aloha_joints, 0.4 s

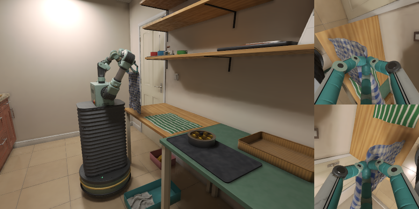R joints 155 23 -92 105 -101 111 61, 376 -58 474, 63 0 -78, -75 26 -61, 0, tips 0 -7 147, 9 6 147, -4 2 145. L joints 154 44 -90 113 -110 123 43, 375 205 474, 63 0 -77, 75 26 61, 0, tips 0 7 147, 7 -5 146, -7 -5 147. Torso joints 261. Base. Camera -319 -1680 546, 49 84 -24, 86 -50 1
[2.689, 0.772, -1.575, 1.964, -1.912, 2.139, 0.746, 0.00, 0.000, 0.007, 0.147, 0.007, -0.005, 0.146, -0.007, -0.005, 0.147, 2.709, 0.399, -1.605, 1.838, -1.762, 1.944, 1.065, 0.00, 0.000, -0.007, 0.147, 0.009, 0.006, 0.147, -0.004, 0.002, 0.145, 0.261, 0.000, 0.000, 0.000]

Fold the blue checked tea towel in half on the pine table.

[2.579, 0.770, -1.603, 1.953, -1.959, 2.060, 0.765, 0.20, 0.000, -0.017, 0.131, -0.021, 0.011, 0.124, 0.023, 0.013, 0.122, 2.610, 0.396, -1.650, 1.827, -1.815, 1.878, 1.074, 0.19, 0.000, 0.017, 0.131, -0.018, -0.011, 0.124, 0.023, -0.013, 0.123, 0.261, 0.000, 0.000, 0.000]
